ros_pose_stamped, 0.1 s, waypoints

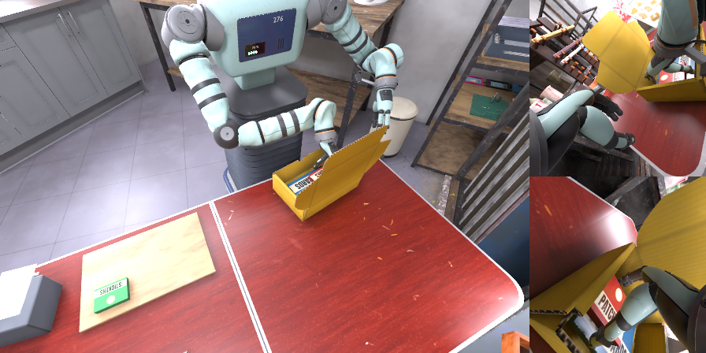R 463 46 28, 10 -32 -94, 98 22 3, 81, tips 12 -14 101, 17 89 104, 3 93 104. L 435 230 135, 16 -8 -98, -87 47 -18, 35, tips 13 -16 105, 17 -63 105, 3 -63 106. Base. Camera 875 -333 636, -62 24 -75, 41 91 -5
right_pose: {position: {x: 0.4630, y: 0.0456, z: 0.0279}, orientation: {x: 0.618, y: 0.767, z: -0.096, w: 0.143}}
right_gripper: {position: 0.0806}
right_thumb: {thumb_x: 0.0123, thumb_y: -0.0140, thumb_z: 0.1013}
right_index: {index_x: 0.0175, index_y: 0.0890, index_z: 0.1042}
right_middle: {middle_x: 0.0032, middle_y: 0.0930, middle_z: 0.1037}
left_pose: {position: {x: 0.4350, y: 0.2298, z: 0.1349}, orientation: {x: -0.511, y: 0.855, z: -0.076, w: 0.046}}
left_gripper: {position: 0.0346}
left_thumb: {thumb_x: 0.0129, thumb_y: -0.0160, thumb_z: 0.1048}
left_index: {index_x: 0.0174, index_y: -0.0635, index_z: 0.1050}
left_middle: {middle_x: 0.0034, middle_y: -0.0628, middle_z: 0.1057}
base: {forward: 0.0000, left: 0.0000, turn_left: 0.000}

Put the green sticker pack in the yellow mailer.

right_pose: {position: {x: 0.4637, y: 0.0454, z: 0.0622}, orientation: {x: 0.617, y: 0.768, z: -0.097, w: 0.141}}
right_thumb: {thumb_x: 0.0124, thumb_y: -0.0141, thumb_z: 0.1013}
right_index: {index_x: 0.0176, index_y: 0.0926, index_z: 0.1017}
right_middle: {middle_x: 0.0032, middle_y: 0.0931, middle_z: 0.1036}
left_pose: {position: {x: 0.4351, y: 0.2291, z: 0.1351}, orientation: {x: -0.508, y: 0.857, z: -0.081, w: 0.046}}
left_gripper: {position: 0.0348}
left_thumb: {thumb_x: 0.0131, thumb_y: -0.0157, thumb_z: 0.1049}
left_index: {index_x: 0.0174, index_y: -0.0632, index_z: 0.1054}
base: {forward: 0.0003, left: 0.0000, turn_left: 0.000}
